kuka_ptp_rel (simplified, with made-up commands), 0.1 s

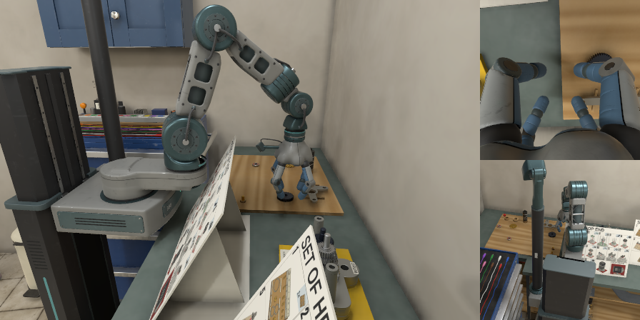R joints -2 -17 11 125 0 43 -25, 517 109 890, 0 0 -100, 71 70 0, 64, tips 0 -41 157, 41 0 157, 0 42 157, -41 0 157. Torso joints 573. Base. Camera 447 -700 1292, -10 93 -36, 99 11 0

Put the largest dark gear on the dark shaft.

PTP_REL {A1 -2.03, A2 -0.36, A3 1.79, A4 -0.63, A5 0.00, A6 -1.17, A7 2.39}
GRIP(63.9)
